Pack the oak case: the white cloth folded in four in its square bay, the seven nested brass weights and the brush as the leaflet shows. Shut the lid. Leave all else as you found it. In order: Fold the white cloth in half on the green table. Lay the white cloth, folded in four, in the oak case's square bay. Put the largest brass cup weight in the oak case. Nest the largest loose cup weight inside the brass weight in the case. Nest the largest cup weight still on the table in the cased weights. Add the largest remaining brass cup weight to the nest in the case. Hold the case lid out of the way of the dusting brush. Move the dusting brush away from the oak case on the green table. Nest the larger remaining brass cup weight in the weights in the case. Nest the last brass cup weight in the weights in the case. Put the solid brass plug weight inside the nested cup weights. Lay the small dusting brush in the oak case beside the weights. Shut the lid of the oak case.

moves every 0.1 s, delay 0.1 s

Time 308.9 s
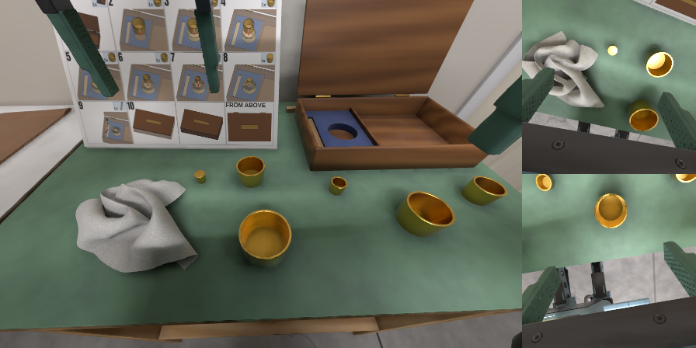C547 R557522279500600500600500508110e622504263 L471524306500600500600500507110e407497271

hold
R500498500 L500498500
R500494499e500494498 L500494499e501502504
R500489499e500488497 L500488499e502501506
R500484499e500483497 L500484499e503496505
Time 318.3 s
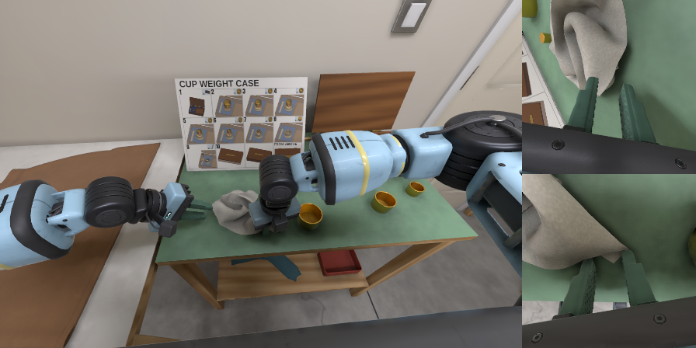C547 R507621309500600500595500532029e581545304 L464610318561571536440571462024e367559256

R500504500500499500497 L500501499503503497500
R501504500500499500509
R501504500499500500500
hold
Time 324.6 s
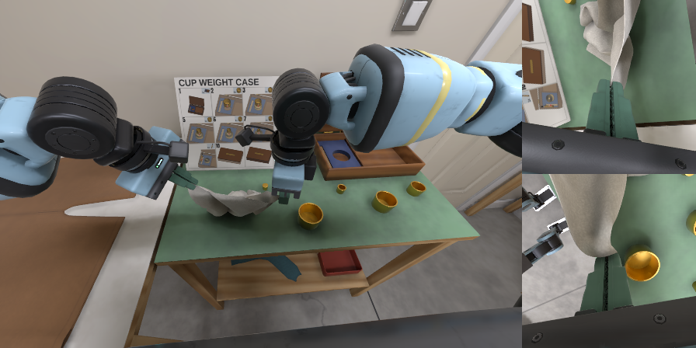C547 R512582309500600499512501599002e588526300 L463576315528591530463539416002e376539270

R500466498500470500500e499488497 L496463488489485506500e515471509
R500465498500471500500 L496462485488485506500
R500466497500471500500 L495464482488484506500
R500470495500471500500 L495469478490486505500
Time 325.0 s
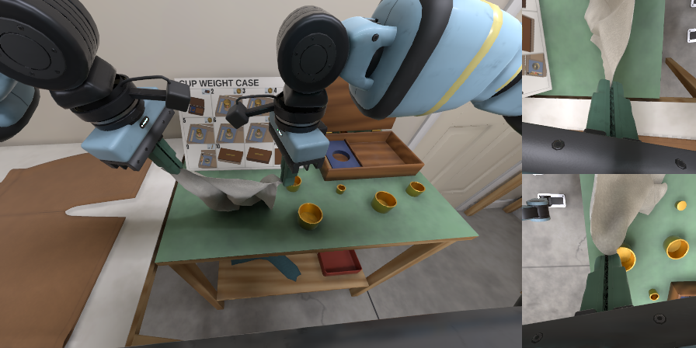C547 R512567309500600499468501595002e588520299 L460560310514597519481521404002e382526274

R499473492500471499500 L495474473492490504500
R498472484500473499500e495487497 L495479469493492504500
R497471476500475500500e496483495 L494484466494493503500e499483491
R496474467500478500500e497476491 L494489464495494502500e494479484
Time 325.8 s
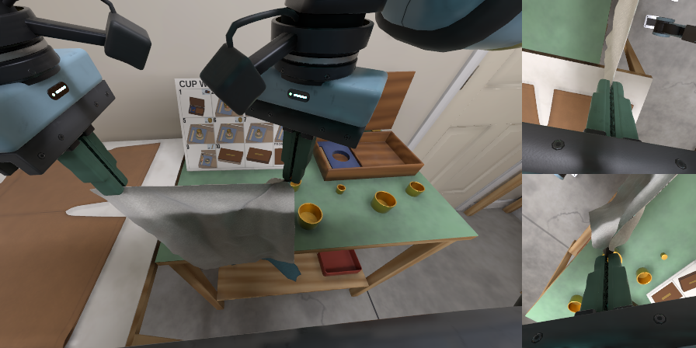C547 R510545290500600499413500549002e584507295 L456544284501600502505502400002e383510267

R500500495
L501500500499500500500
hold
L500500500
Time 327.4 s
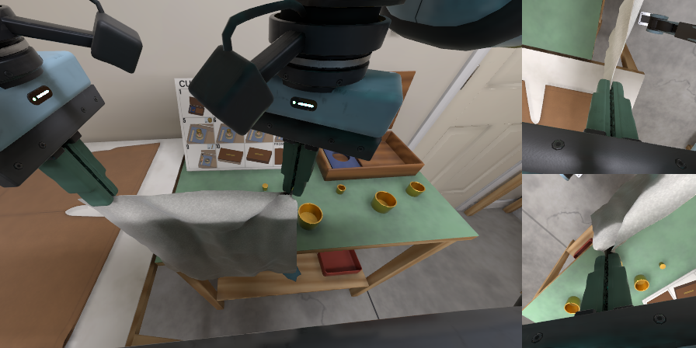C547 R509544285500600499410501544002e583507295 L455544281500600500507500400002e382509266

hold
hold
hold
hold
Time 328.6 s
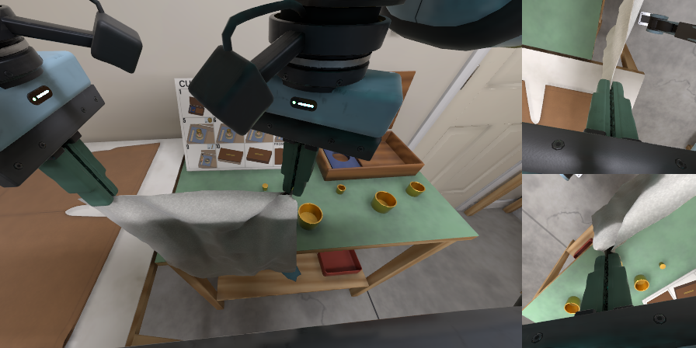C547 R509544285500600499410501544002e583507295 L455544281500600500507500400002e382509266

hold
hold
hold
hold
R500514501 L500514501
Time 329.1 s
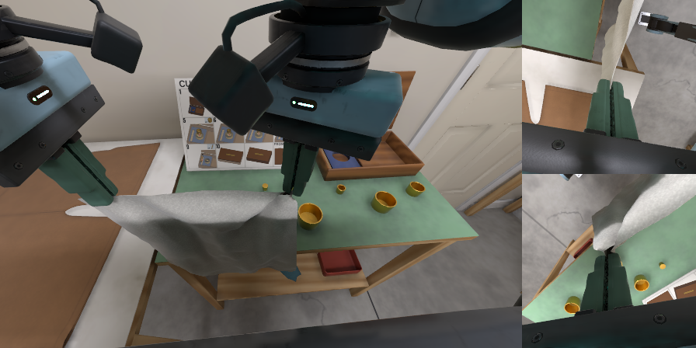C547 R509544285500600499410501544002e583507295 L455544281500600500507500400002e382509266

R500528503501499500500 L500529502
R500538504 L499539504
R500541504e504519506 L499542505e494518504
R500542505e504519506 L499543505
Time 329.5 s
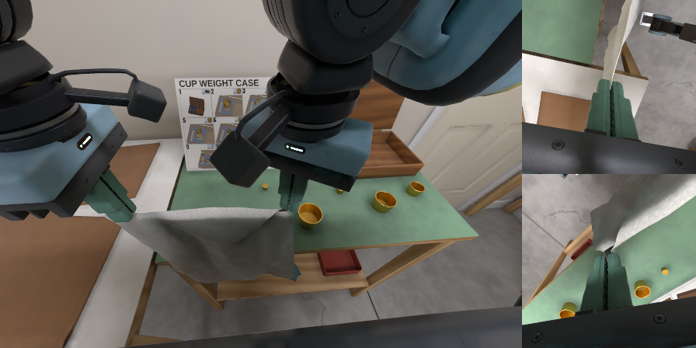C547 R509557287500600499410501543002e584512297 L455557282500600500507500400002e381515268

R500541508501500501500e503521506 L499542507
R500539513e504522506 L498539512
R499536518 L498536517
R498533523 L498533522
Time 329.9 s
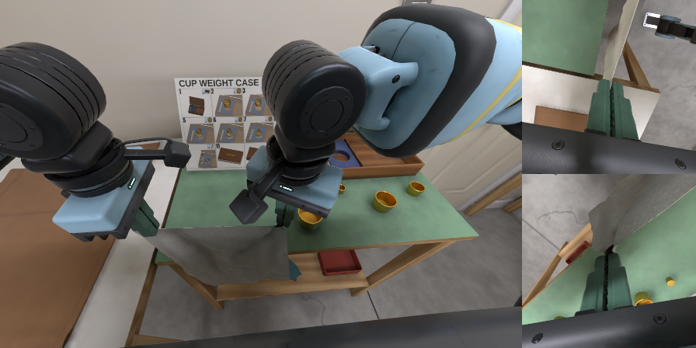C547 R509574291500600500410500543002e585521300 L454574287500600500507500400002e379523270

R498530525 L498531525
R498527527 L498528527
R498527527 L498528527
R498527528 L498528528
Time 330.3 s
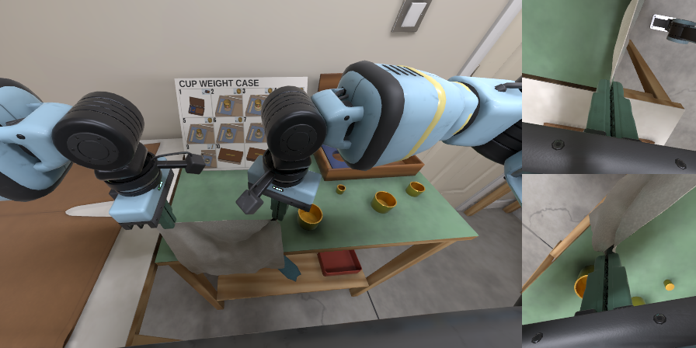C547 R509588302500600500410500543002e585530302 L454588298500600500507500400002e380532273

R498527528 L498527528e506511507
R498525527501500500500 L498525527
R498522526502500500500e495509502 L498523526502500500500
R498521525503500500500e495507502 L498522525503500500500
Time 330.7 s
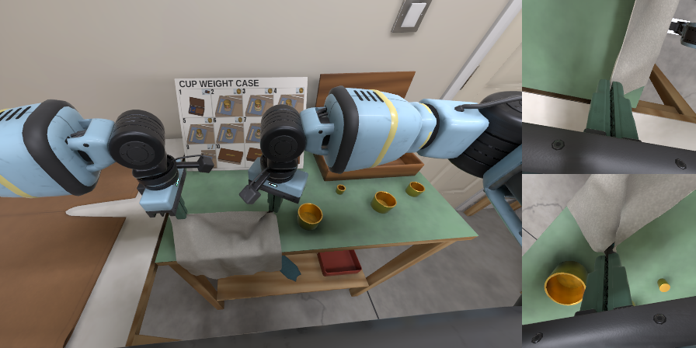C547 R508599314500600500410500543002e584538303 L453599310500600500507500400002e383537276

R498520525503500501500 L498520526503500500500
R498519526503500501500 L498520526503500500500
R498519526503500500500 L498519526503499500500
R498520526503500500500 L498520526503499500500
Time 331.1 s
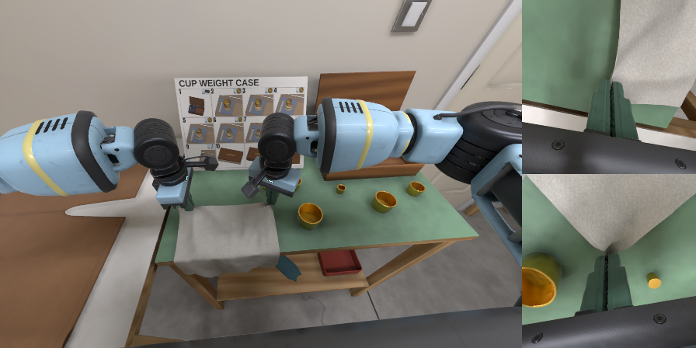C547 R507607325499600504410497543002e581542304 L452608321500600504507504400002e386542279

R497520526503500500500 L498520526503500500500
R498518524503500500500 L498518524503500500500e510506507
R499515520503500500500 L498515521
R499508512 L499509512
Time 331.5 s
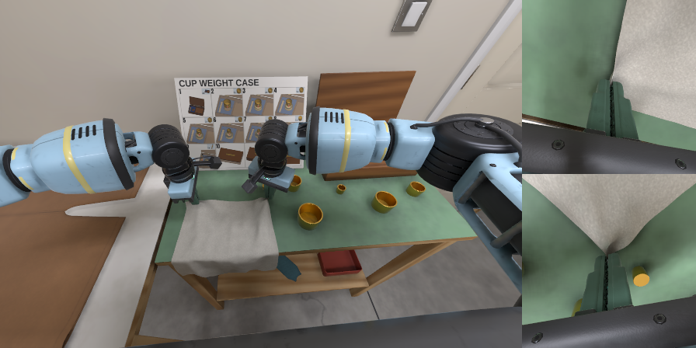C547 R506616336500600508410496543002e577546305 L451616331500600508507508401002e390546282

L500503504501500500500
R500500500
hold
hold
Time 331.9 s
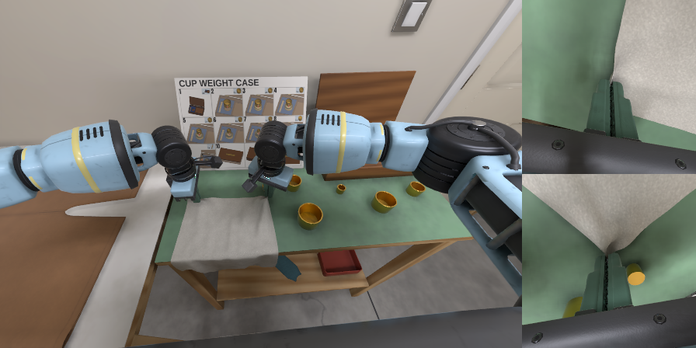C547 R506617338499600509410496543002e576548305 L451618334500600509507509401002e391547283

hold
hold
hold
hold
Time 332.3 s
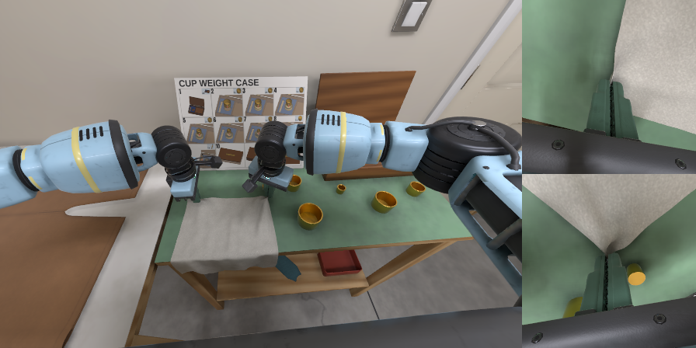C547 R506617338499600509410496543002e576548305 L451618334500600509507509401002e391547283

hold
hold
hold
hold
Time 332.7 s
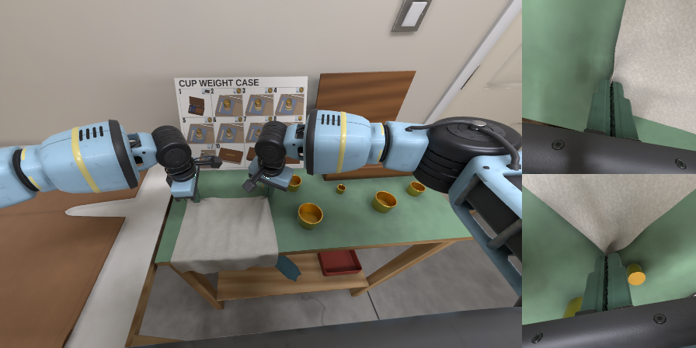C547 R506617338499600509410496543002e576548305 L451618333500600509507509401002e391547283

R500500500500500500519 L500500500500500500519
hold
hold
hold
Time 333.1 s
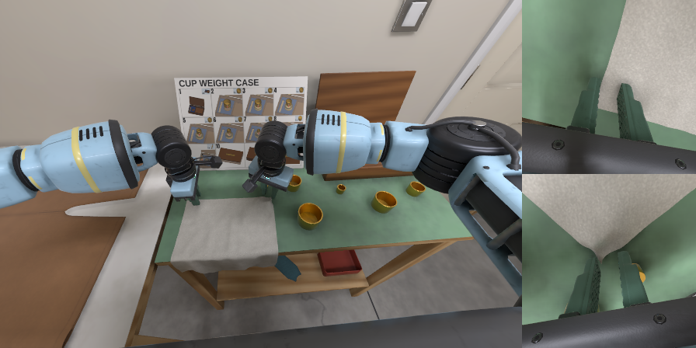C547 R506617338499600509410496543021e576548305 L451618334500600509507509401021e391547283

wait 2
R500498499 L500499499
R500489498 L500493499
R500480495500501501500e504487500 L500486498
R501482491500505501500 L500484495
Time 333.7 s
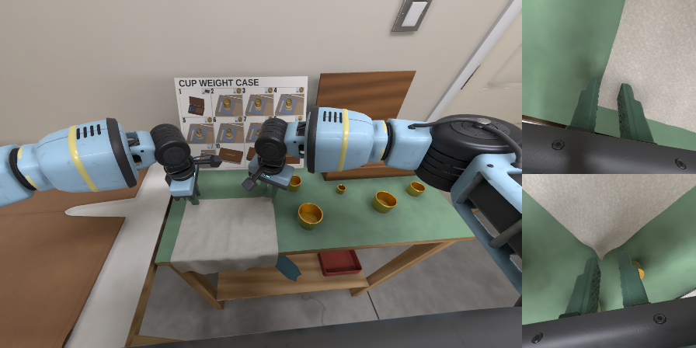C547 R506614337499600509410495543021e577547305 L451616333500600509507509401021e391547282

R502487488499510500500 L499486492
R502491486498518500500 L498489488499500500500
R501492484498524501500 L497490483498500500500
R502492479497528502500 L496490476497500500500
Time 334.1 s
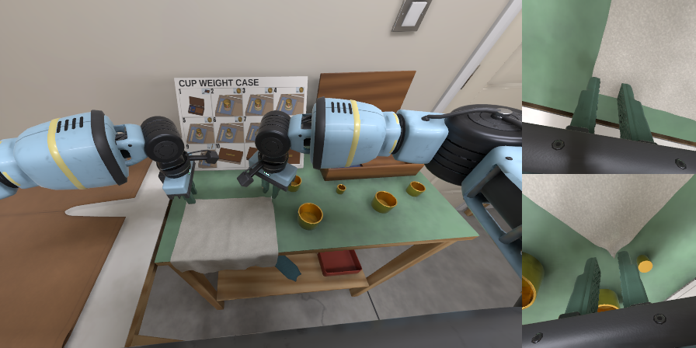C547 R507608331500600508421496561021e579543304 L451610329500600508507508401021e388544281

R502491475497529502500e508494498 L495489472497500500500
R502490473497529501500 L495489470497500500500
R502490474497529501500 L495488470497500500500
R503491474497528501500 L495490471497500500500e488492489
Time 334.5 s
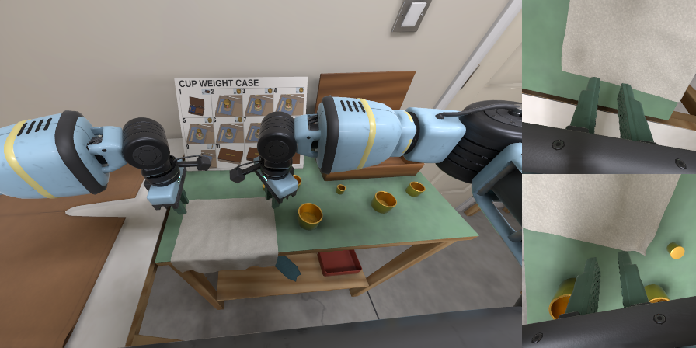C547 R507604321500600504454497589021e582541304 L448605317500600504507504400021e383542276

R502491475497527501500 L496491475497500500500
R502492480498522501500 L497492480
R501494486498516501500 L498494486
R500497493499509500500 L499497493499500500500
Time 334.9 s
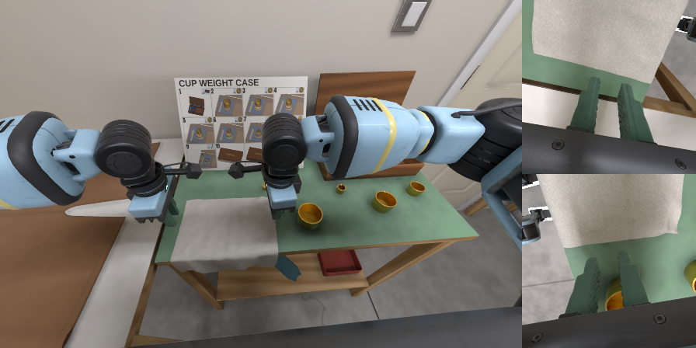C547 R508601311499600501488499599021e584540303 L447601307500600501507501400021e378539272

R500500498
hold
L500501500
R500502498500500500511e499498500 L500503498500500500511
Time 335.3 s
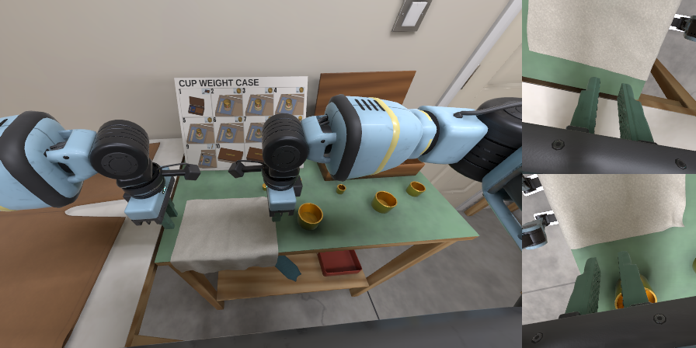C547 R508600310500600500493500600021e585540303 L447601306500600500507500400021e377539271

R497513492e496503501 L502514494500501500500
R495524487500501500500e493511502 L503525490
R495531486e493516502 L503531491500502500500
R497530490500501500500 L502531493
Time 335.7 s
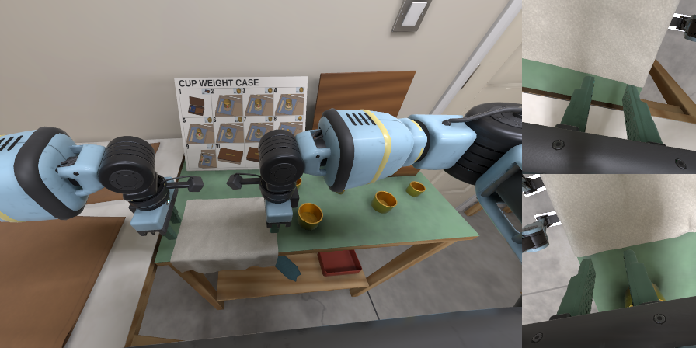C547 R507607306500600500494500600032e583542303 L447608303500600500506500400032e377541271

R498528494 L501528496
R499524498 L500523499
R500517500 L500517500
R501512500 L500512500
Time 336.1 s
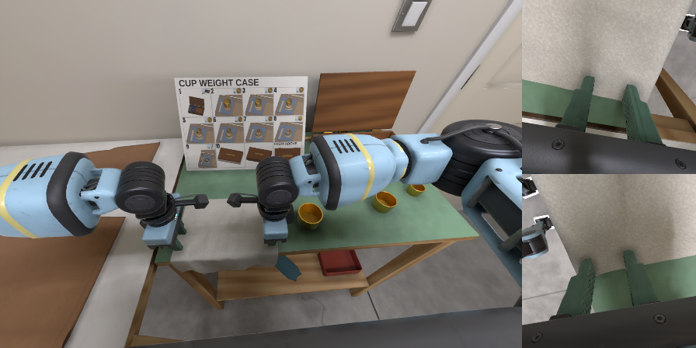C547 R506619304500600500495500600032e581548304 L448619301500600500505500400032e378548272

hold
R500503500
hold
hold
L500505500
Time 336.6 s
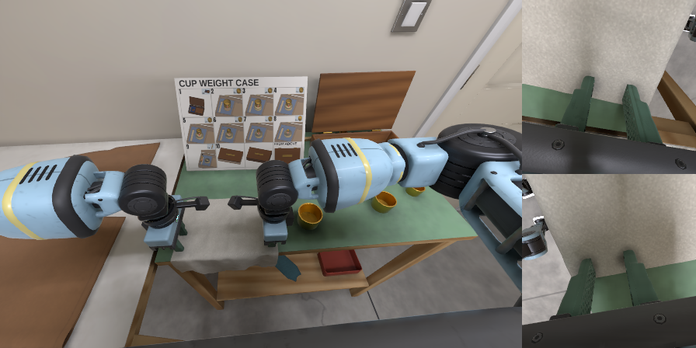C547 R506620304500600500495500600032e581550304 L448620302500600500505500400032e378549272

hold
R500503500500500500492 L500505500500500500492
hold
R500503501500500500492
L500505500500500500492
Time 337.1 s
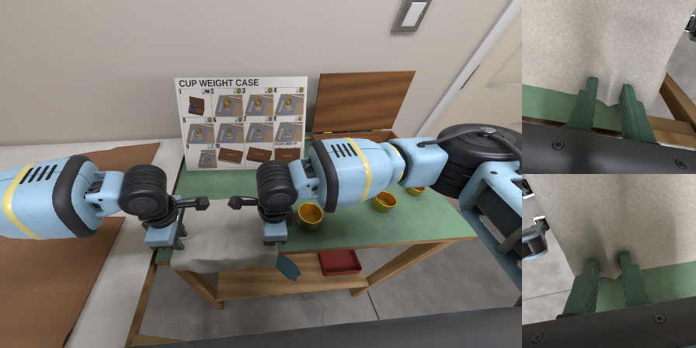C547 R506620304500600500495500600024e581550304 L448620302500600500505500400024e378549272

R501503501500500500492
L499505500499500500493
R500503501500500500496
L499505500500500500496
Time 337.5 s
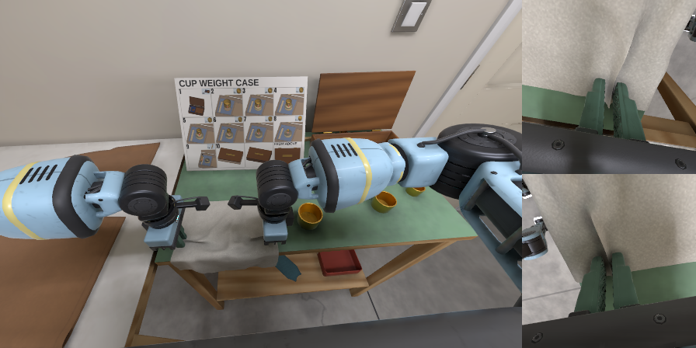C547 R506620304500600500495500600009e581550304 L448620302500600500505500400010e378549272

R500503500500500500497
L499505500500500500497
hold
hold
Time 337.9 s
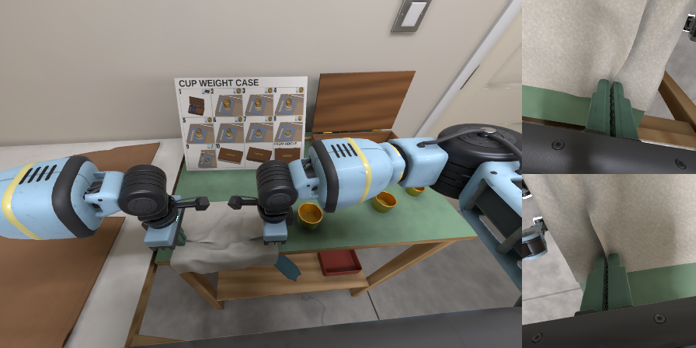C547 R506620304500600500495500600002e581550304 L448620302500600500504500400002e378549272

hold
hold
hold
hold
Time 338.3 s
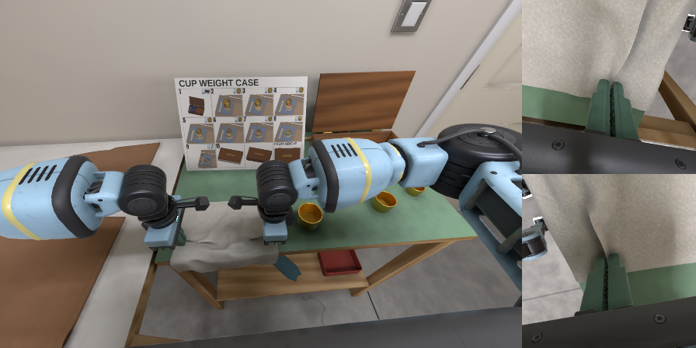C547 R506620304500600500495500600002e581550304 L448620301500600500504500400002e378549272

hold
hold
hold
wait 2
R500497500 L499499501
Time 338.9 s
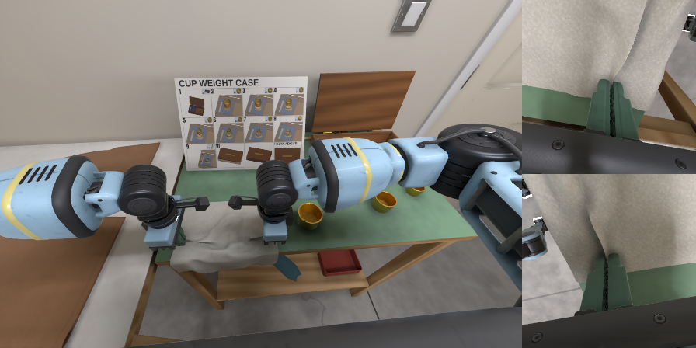C547 R506620304500600500495500600002e581550304 L448620301500600500504500400002e378549272

R500489500 L499492501
R500477500 L500480501e498486499
R501469500 L500470500
R500465502 L500465501
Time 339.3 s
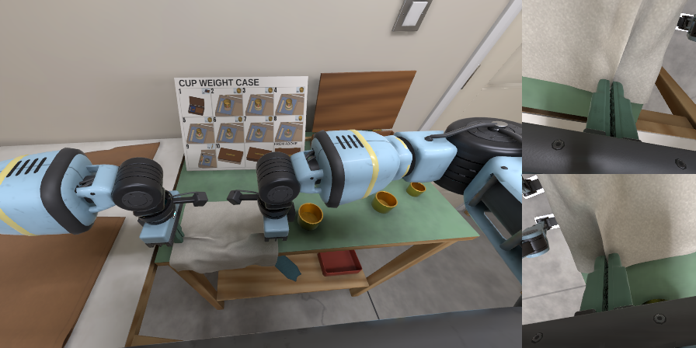C547 R506613304500600500495500600002e582548304 L448615302500600500504500400002e378546271

R500465506e500479500 L500465505
R500468514e501480499 L500467513
R500471521e500483499 L500471519499500500500
R500477528 L500476526499499500500
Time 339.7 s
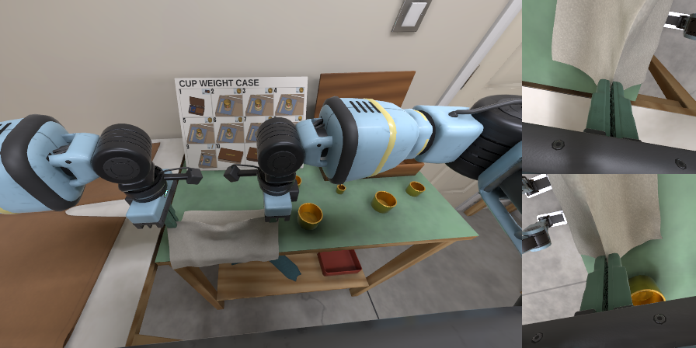C547 R506599309500600500495500600002e583539304 L448600306500600500505500400002e378540272

R500484532 L499482530
R499485534500499500500 L499484533500499500500
R499486534 L499486533
R499486535 L499486533e516492512
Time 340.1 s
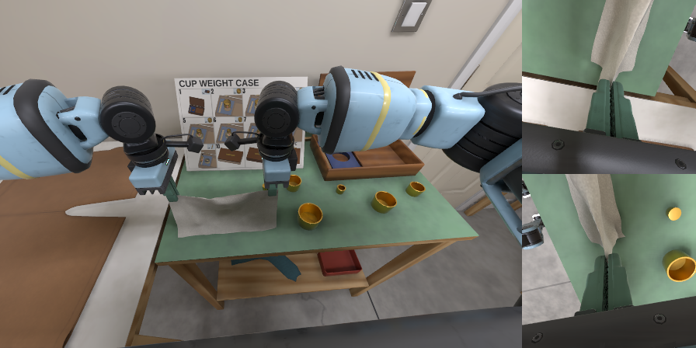C547 R506591322500600499494501600002e581535304 L447592319500600499506499400002e382536275

R500487534 L499487533500499500500e516490511
R500488530 L500488529e514495510
R500491524 L500491523e511499508
R500495513500499499500 L500494513e508497505
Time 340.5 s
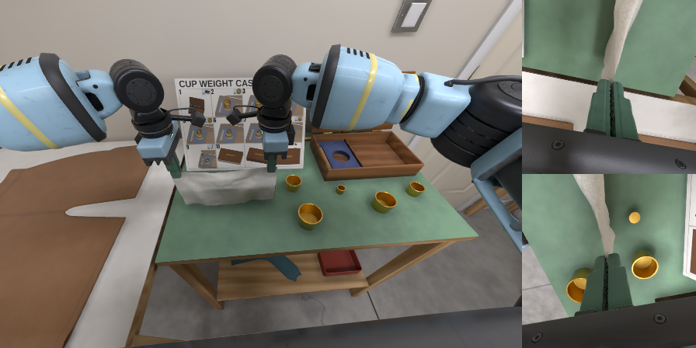C547 R506586336500600499494501600002e576533304 L447586332500600499507499400002e389532280

R500497504
L500501500
hold
hold
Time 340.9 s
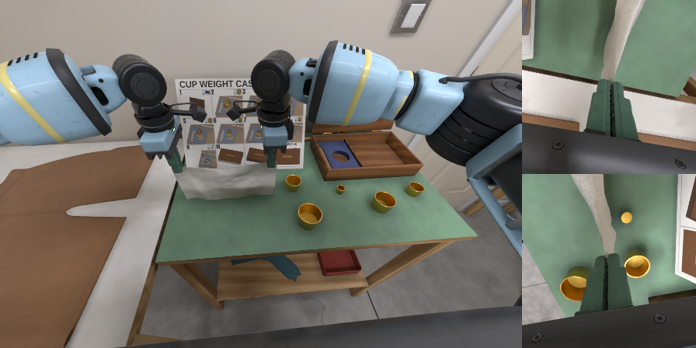C547 R506585338501600499493501600002e574533305 L447586334500600499507499400002e391533282

hold
hold
hold
hold
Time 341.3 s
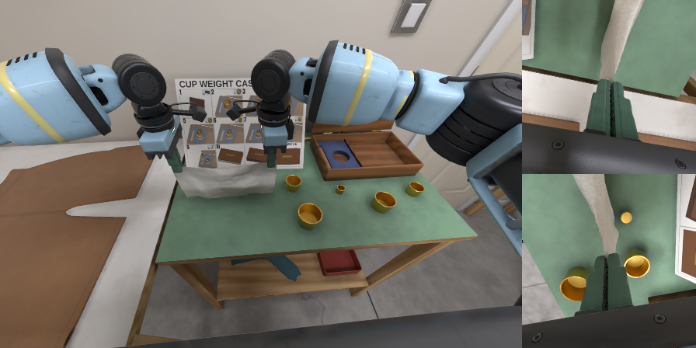C547 R506585338500600499493501600002e575533305 L447586334500600499507499400002e391533282

hold
hold
hold
hold
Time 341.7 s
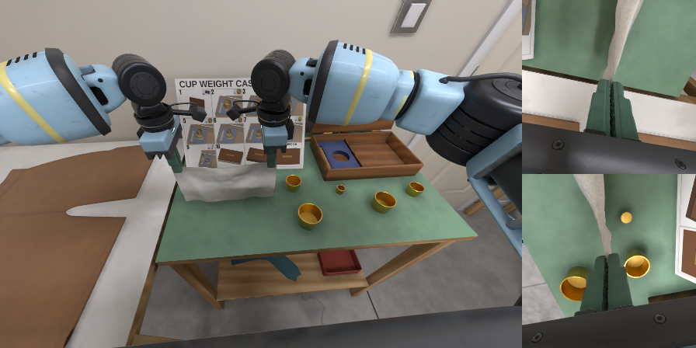C547 R506585338500600499493501600002e575533305 L447586334500600499507499400002e391533282

hold
hold
hold
hold
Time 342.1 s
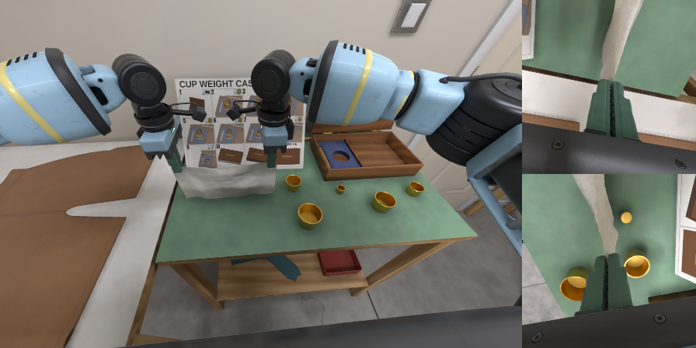C547 R506585338500600499493501600002e575533305 L447586334500600499507499400002e391533282

hold
hold
hold
hold
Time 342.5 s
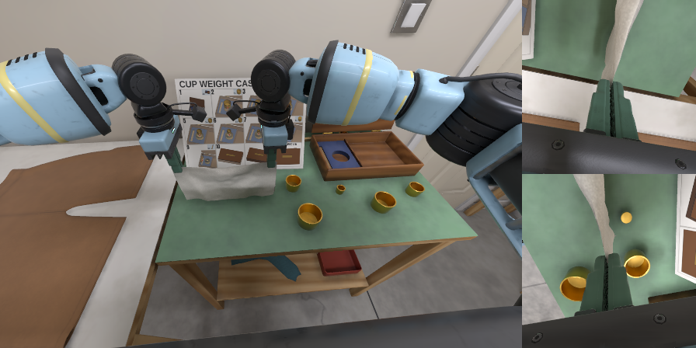C547 R506585338500600499493501600002e575533305 L447586334500600499507499400002e391533282

hold
hold
hold
hold
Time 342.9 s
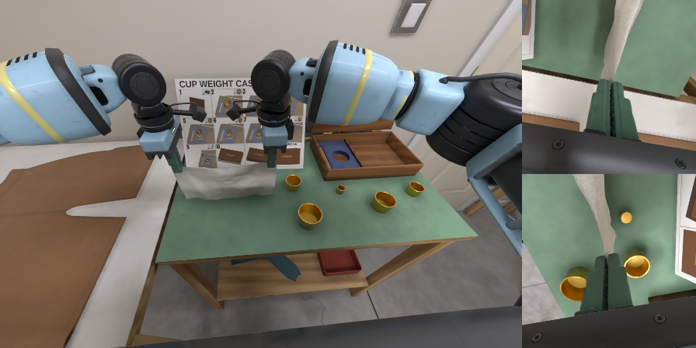C547 R506585338500600499493501600002e575533305 L447586334500600499507499400002e391533282

hold
hold
hold
hold
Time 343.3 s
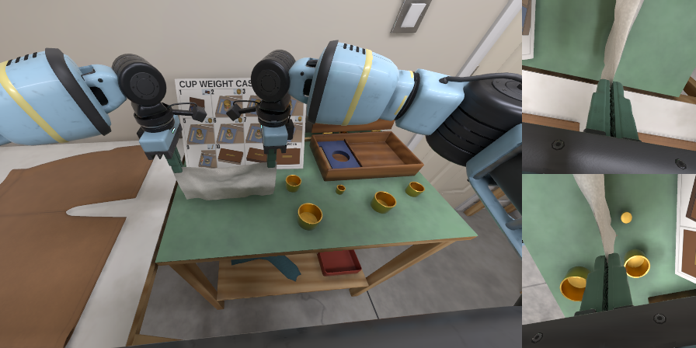C547 R506585338500600499493501600002e575533305 L447586334500600499507499400002e391533282

hold
hold
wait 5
R499512498501500501500 L500512497
R499524495 L501523493501499500500
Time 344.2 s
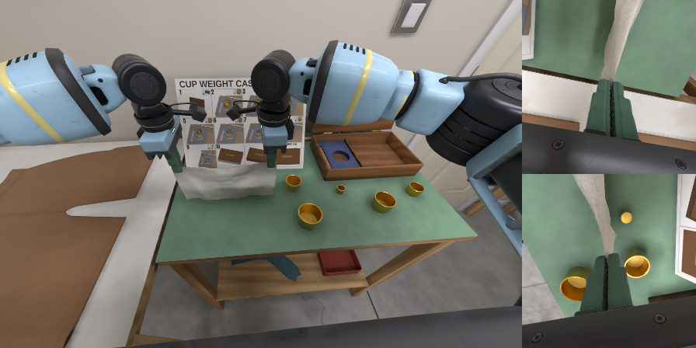C547 R506586338500600499493501600002e575533305 L447586334500600499507499400002e391533282

R501529489 L501528487
R501526482 L502526482
R502526476e510509499 L502526477
R502526474 L502525474
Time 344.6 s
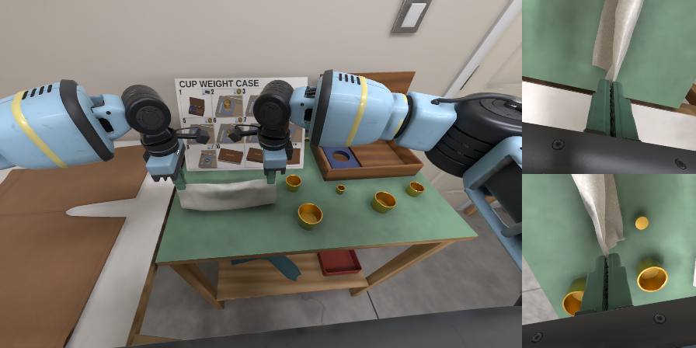C547 R506598332500600500493500600002e577539305 L448598328500600500508500400002e388538280

R502524475 L501524475e490508493
R501522476 L502522476
R502521476 L502520477
R502518477 L502518478
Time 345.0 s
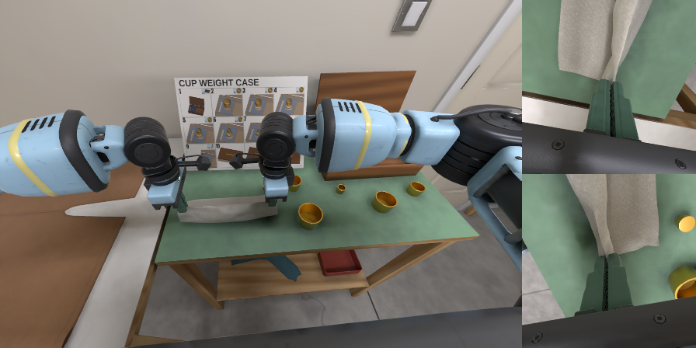C547 R507607321500600500493500600002e581543304 L449607316500600500508500400002e383541277

R501517477 L502517477
R501517477 L502517477
R502516479e503505499 L501516479
R502514481 L501514482
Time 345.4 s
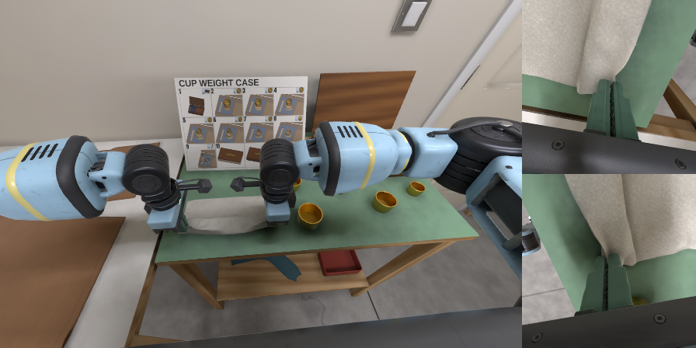C547 R507615311500600500493500600002e583547303 L449615307500600500508500400002e381545274

R501508489 L501508489
R500503496
hold
L500500500
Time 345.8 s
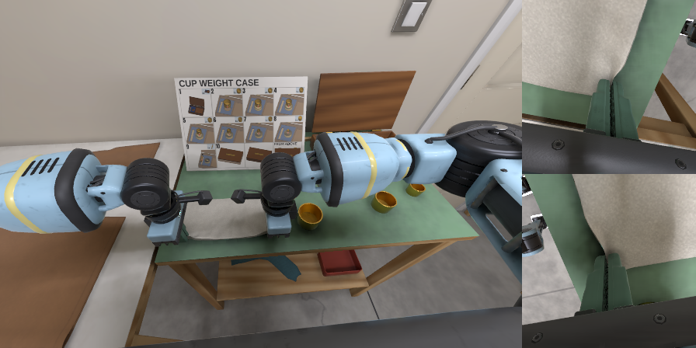C547 R508618307500600500493500600002e583548303 L450618303500600500508500400002e379547273

hold
R500500500500500500523 L500500500500500500523
hold
hold
hold
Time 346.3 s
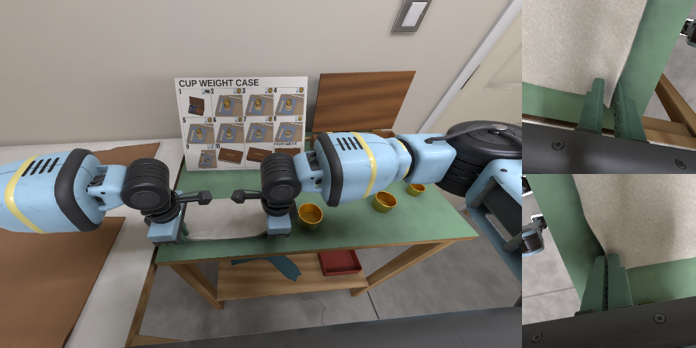C547 R508618307500600500493500600002e583549303 L450618303500600500508500400019e379547273

hold
hold
hold
hold
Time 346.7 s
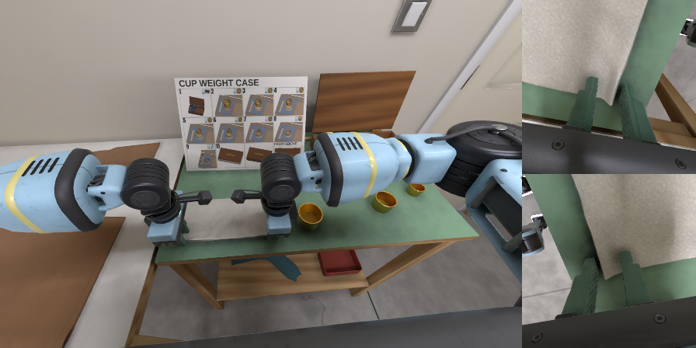C547 R508618307500600500493500600025e583549303 L450618303500600500508500400025e379547273

R500498500 L500498500
R500491500 L499490500
R499484500 L498481499
R496480500 L494478498500499500500e495486495
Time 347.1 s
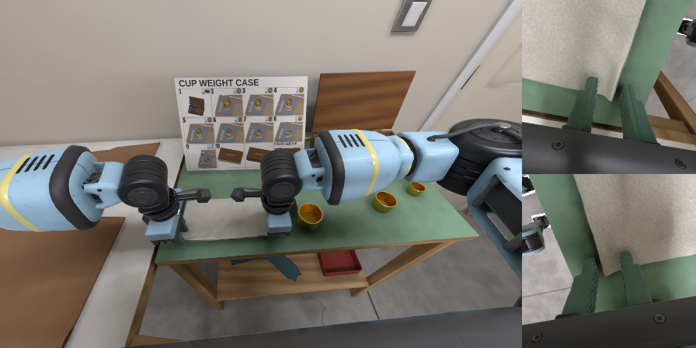C547 R508615307500600500493500600025e583548303 L449615303500600500508500400025e379547273

R493481500500501500500 L490481497500497500500
R493486501500506500500 L491488497500489500500
R493491500500511500500 L493495498500481500500
R493493500500516500500 L491495498500476500500
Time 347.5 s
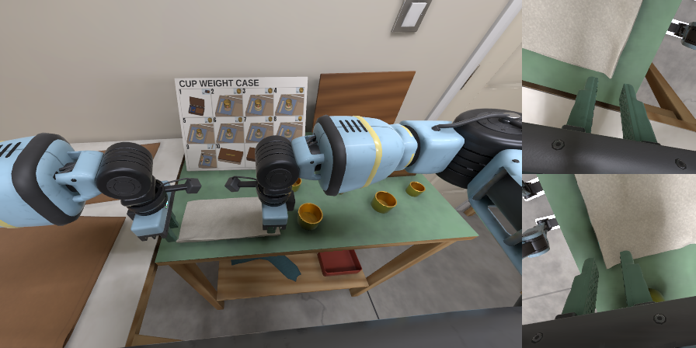C547 R505608307500600500499500600025e582544304 L446608302500600500519500402025e376542270

R492493501500520500500 L486492497500473500500
R489490501500523500500 L483489495500472500500
R486488500500523500500e487491502 L482489495500472500500e488493485
R485487500500523501500 L482489495500472500500
